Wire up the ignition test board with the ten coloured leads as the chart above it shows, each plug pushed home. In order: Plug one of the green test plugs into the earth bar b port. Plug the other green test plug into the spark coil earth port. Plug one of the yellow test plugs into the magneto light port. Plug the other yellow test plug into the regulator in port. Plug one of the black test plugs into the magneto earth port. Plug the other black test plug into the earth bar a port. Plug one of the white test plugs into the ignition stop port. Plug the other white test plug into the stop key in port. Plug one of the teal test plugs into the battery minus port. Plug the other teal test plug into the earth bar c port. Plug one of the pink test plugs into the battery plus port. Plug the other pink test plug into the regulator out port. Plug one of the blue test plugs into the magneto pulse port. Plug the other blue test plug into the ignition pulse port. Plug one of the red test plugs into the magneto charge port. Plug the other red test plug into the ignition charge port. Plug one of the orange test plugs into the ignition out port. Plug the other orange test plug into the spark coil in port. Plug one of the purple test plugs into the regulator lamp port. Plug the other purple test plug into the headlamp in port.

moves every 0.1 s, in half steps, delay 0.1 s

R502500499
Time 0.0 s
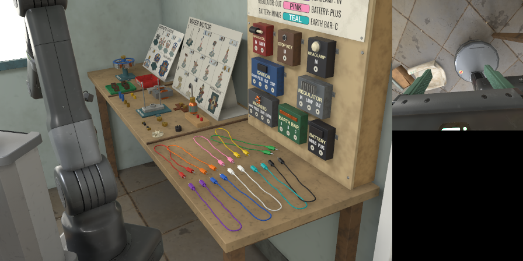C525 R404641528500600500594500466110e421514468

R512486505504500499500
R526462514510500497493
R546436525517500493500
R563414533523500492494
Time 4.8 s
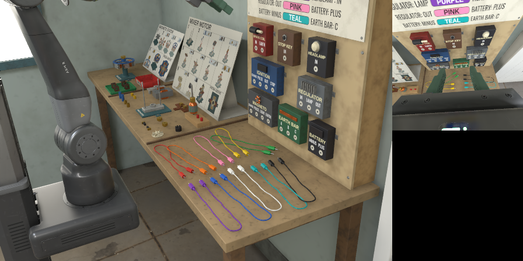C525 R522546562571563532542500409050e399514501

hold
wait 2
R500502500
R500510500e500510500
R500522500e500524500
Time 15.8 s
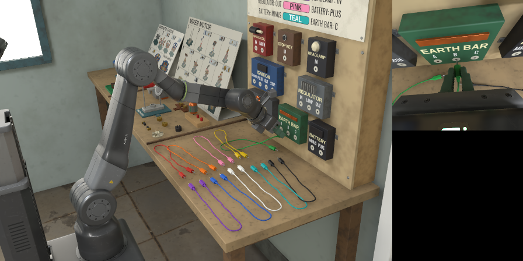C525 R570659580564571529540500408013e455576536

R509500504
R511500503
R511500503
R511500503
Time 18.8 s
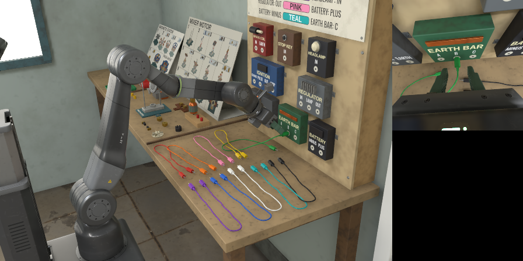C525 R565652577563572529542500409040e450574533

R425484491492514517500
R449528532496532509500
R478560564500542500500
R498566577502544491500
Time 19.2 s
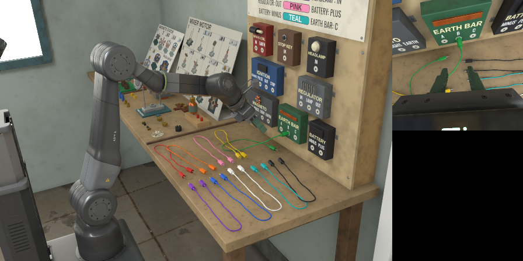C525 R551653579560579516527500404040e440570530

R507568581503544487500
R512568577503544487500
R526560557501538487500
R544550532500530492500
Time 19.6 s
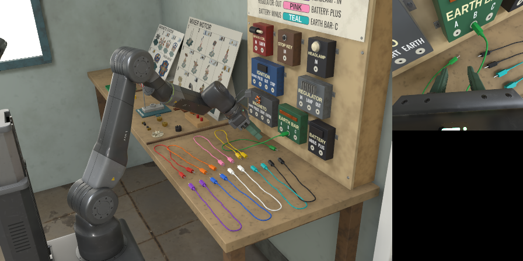C525 R553668596568573496494499400040e450578547

R548534510501522496500
R541520497501512498500
R523506494501506498500
R509500496
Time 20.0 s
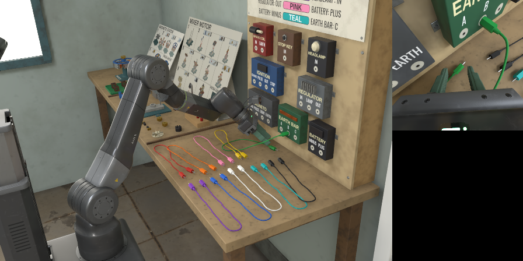C525 R563675598569571486480500402040e459588558

hold
hold
R507514496500502500500
R515528494500504500500
R515530496500504500500
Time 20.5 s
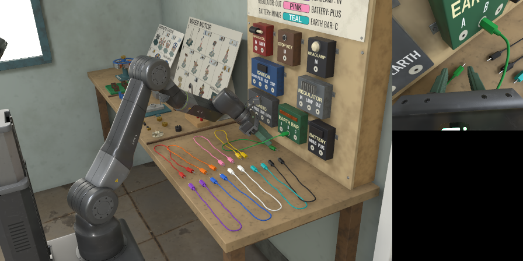C525 R564676598569571485479500402040e461589559

R507522496500504500500
R501512498
hold
R499498498
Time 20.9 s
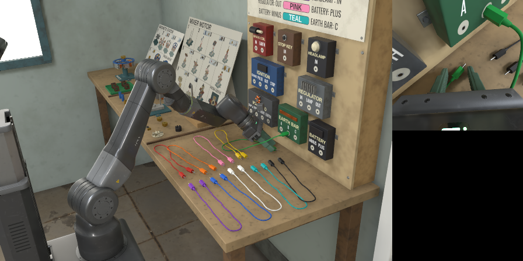C525 R566682597569571483476500403040e464592561

R499498498502500499460
hold
hold
hold
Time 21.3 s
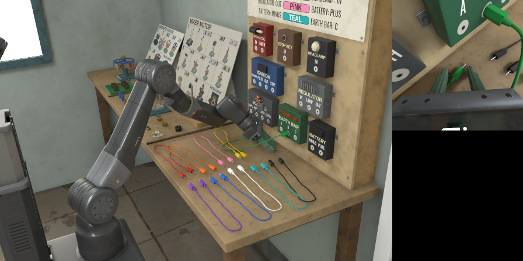C525 R566682597569571483476500403040e464592560

hold
hold
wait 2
R484476494500496500500
R468450488500490500500
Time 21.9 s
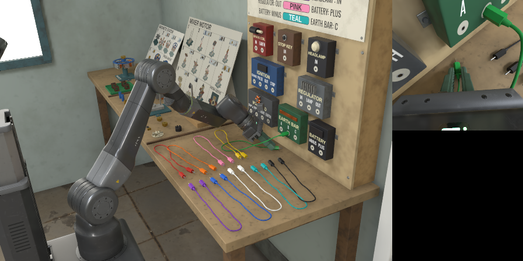C525 R566681597569571483476500403013e464592560

R456420491500486500500
R451402496500482500500
R456390505501480502500
R462388514501480502500
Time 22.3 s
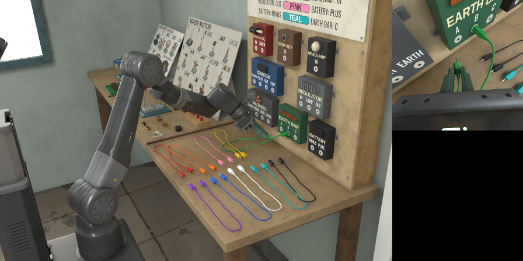C525 R558666596570570491486500401013e453582552

R469388523500478500500
R472386526500476500500
R474386528500478500500
R474386528500478500500
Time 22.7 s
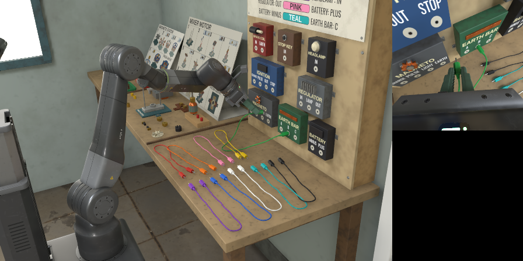C525 R551641601570571503503500400013e442574543

R474386526500476500500
R474384526500476500500
R474386528500478500500
R479390530500478500500
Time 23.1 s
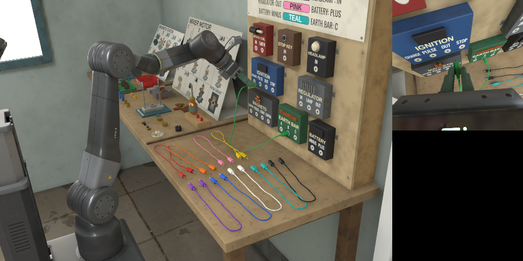C525 R545616607569571515521500402013e436571538

R492402531500476500500
R506422530500478500500
R521452525500484500500
R526474520502490499500
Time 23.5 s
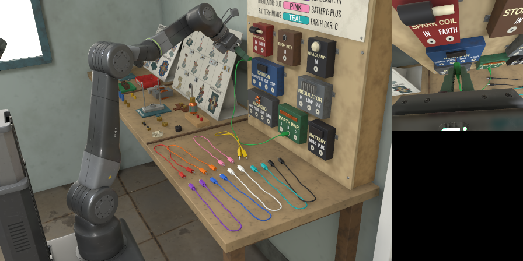C525 R543595614565571526537500407013e437572540

R517490510501494498500
hold
hold
hold
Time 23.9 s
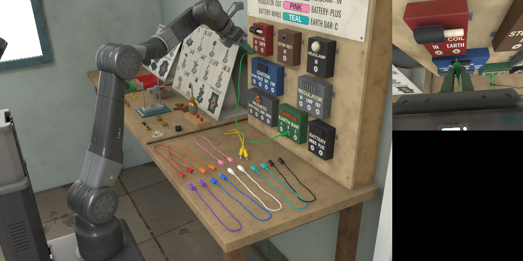C525 R547592617564571530542500409013e440574543

hold
R502498499
R504498501500502500500
R509498502500504500500
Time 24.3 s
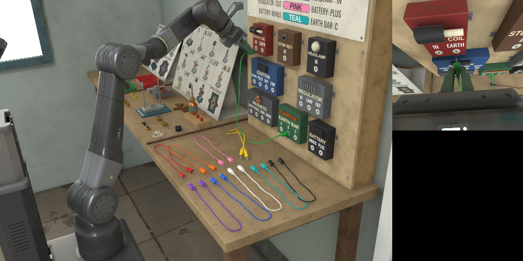C525 R547592617564571530542500409013e441574543

R509498502500504500500
R509498502500504500500
R509498502
R509498502
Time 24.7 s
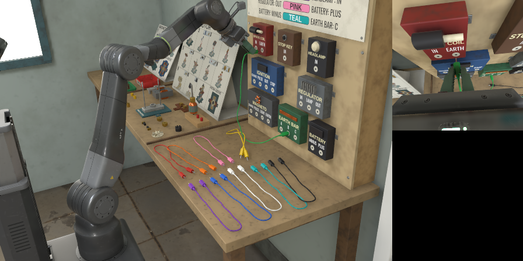C525 R550592618565571528540500408013e443575546

R507496502
R507498502
R509498502
R509498504
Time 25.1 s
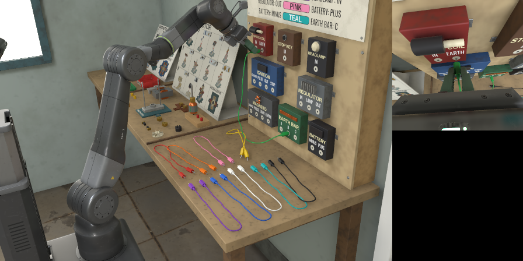C525 R551592619565571528539500408013e445577548

R507498502
R504500501
hold
hold
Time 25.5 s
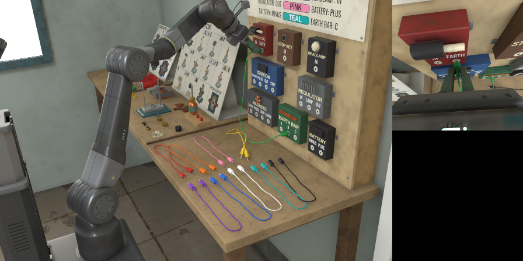C525 R553592620565571527539500408013e446578549

R502500501
R505500503
R509500504
R512500505
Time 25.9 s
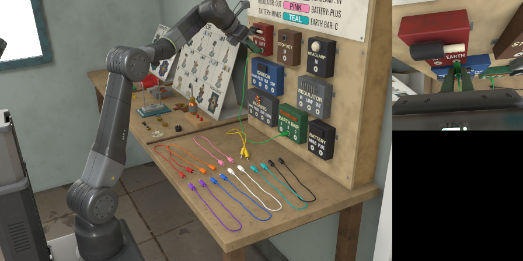C525 R553592620565571527539500408013e446578549

R514500507
R516500506501500498500
R519500508
R521502509
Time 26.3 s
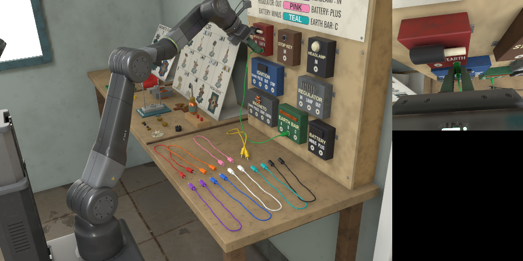C525 R554592620564572527539500408013e448579551

R526502512
R528502511
R526502512504500493500
hold
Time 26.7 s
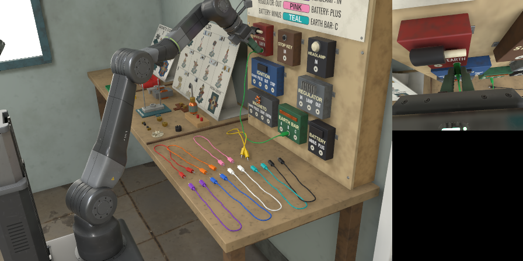C525 R555592621563573526539499408014e450581553

R523502510
hold
R518502506505500495500
R506500500
R501500498503500497500
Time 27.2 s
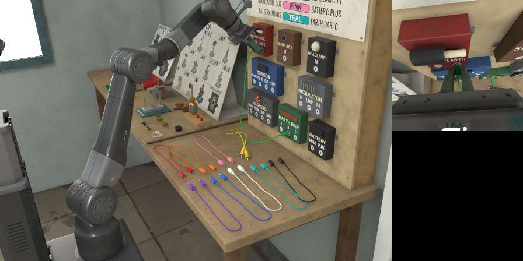C525 R555592621564572527540500408013e449580552

R499500498501500498513
R499500496
hold
hold
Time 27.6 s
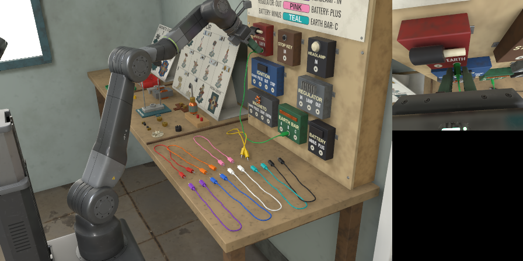C525 R555592621565571528540500408027e448578550

hold
R488496495
R474494488
R455490479500498500500
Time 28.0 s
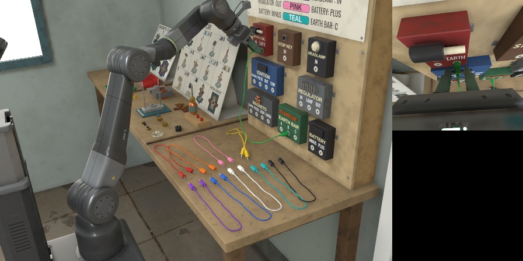C525 R553592620565571528540500408026e447578549

R436488469500496500500
R420492455499496502500
R409498439498498507500
R422520423495498514500
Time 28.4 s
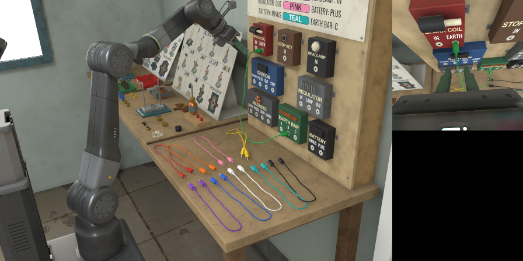C525 R538590612564572529542500409026e435571539

R445546411491500521500
R469574415488500524500
R482596430489500521500
R486608446492500517500
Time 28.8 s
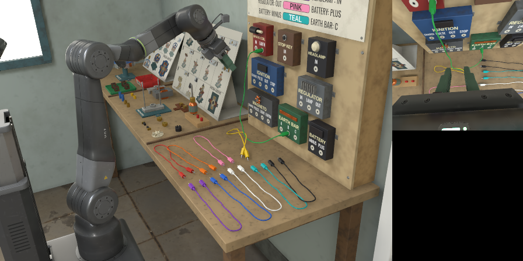C525 R528603595552582524542500409026e425566525

R487610452493500514500
R488612456493500514500
R489614459493500512500
R490604463494500510500
